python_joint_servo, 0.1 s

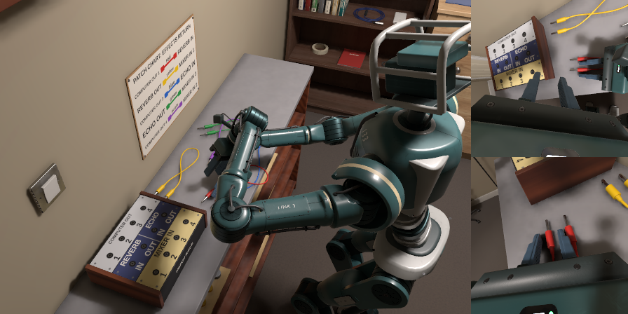R joints 50 -6 -57 60 77 -55 129, 488 219 15, -1 82 -57, 100 1 0, 32. L joints 92 52 -80 121 65 -110 44, 461 271 195, 39 37 -84, -19 -86 -47, 35. Torso joints 374. Base. Camera -112 927 1078, 44 -58 -69, -80 -60 -1
right.servo_j([0.876, -0.111, -0.995, 1.045, 1.344, -0.955, 2.258])
right.gripper.move(0.032)
left.servo_j([1.607, 0.913, -1.403, 2.106, 1.131, -1.914, 0.768])
left.gripper.move(0.035)
torso.move(0.374)
base.move(0.000, 0.000, 0.000)

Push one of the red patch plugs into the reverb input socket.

right.servo_j([0.876, -0.111, -0.993, 1.040, 1.347, -0.955, 2.252])
right.gripper.move(0.000)
left.servo_j([1.607, 0.912, -1.403, 2.104, 1.131, -1.914, 0.767])
